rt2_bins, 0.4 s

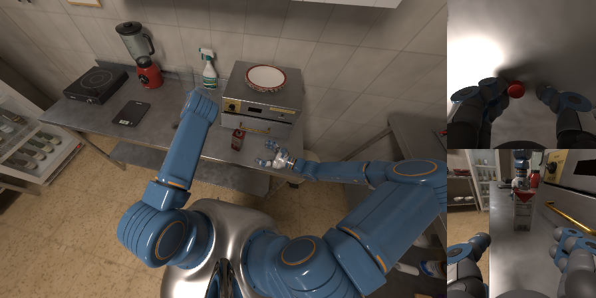R 461 -89 83, 33 92 -21, 94 -34 0, 85, tips 0 -55 116, 15 53 117, -15 53 117. L 592 302 22, 0 0 -100, 87 -50 0, 39, tips 0 32 116, 15 -30 117, -15 -30 117. Camera 46 16 730, 51 13 -85, 25 -97 0

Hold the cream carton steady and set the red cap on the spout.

0 150 179 110 128 128 132 85 128 132 128 128 124 128 128 124 128 128 129 128 128 128 128 197 128 124 128 128 130 128 128 131 128
